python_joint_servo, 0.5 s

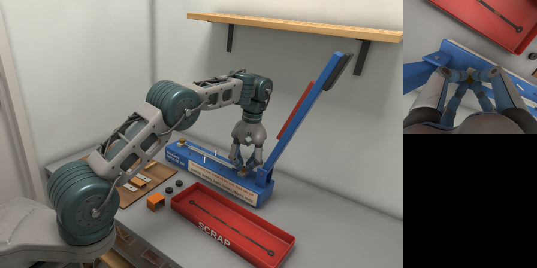R joints 53 -40 47 51 -1 83 -82, 651 -248 106, 0 0 -100, 35 94 0, 17, tips 0 -18 156, 18 0 156, 0 18 156, -18 0 156. Torso joints 585. Base. Camera -69 -572 587, 74 51 -44, 60 -80 6
arm.servo_j([0.925, -0.691, 0.819, 0.882, -0.018, 1.442, -1.428])
arm.gripper.move(0.017)
arm.move_thumb(0.000, -0.018, 0.156)
arm.move_index(0.018, 0.000, 0.156)
arm.move_middle(0.000, 0.018, 0.156)
arm.move_ring(-0.018, 0.000, 0.156)
torso.move(0.585)
base.move(0.000, 0.000, 0.000)

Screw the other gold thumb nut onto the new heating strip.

arm.servo_j([0.925, -0.690, 0.820, 0.882, -0.019, 1.442, -1.427])
arm.gripper.move(0.000)
arm.move_thumb(0.000, -0.007, 0.153)
arm.move_index(0.001, 0.000, 0.149)
arm.move_middle(0.000, 0.000, 0.149)
arm.move_ring(-0.001, 0.000, 0.149)
